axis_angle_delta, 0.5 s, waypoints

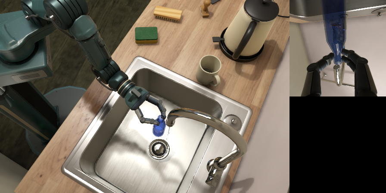R 491 -379 1054, 57 -81 -14, 82 57 0, 13, tips 0 -14 122, 10 14 123, -10 13 123. Camera 393 -616 1790, 9 40 -91, 98 -22 0

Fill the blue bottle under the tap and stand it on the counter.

position: -0.5 -0.5 -0.1; rotation: 0.00 0.03 -1.00 1.1; gripper: 0.0; thumb: 0.0 1.5 -0.7; index: 0.0 -1.3 -0.5; middle: 0.0 -1.2 -0.5
